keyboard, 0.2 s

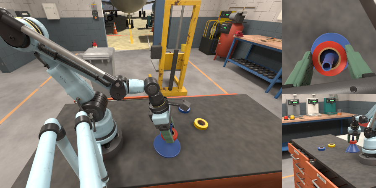R 113 397 312, 38 92 -10, -24 0 -97, 61. Camera 484, 0 57 82, 100 0 0

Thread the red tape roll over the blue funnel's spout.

> z15
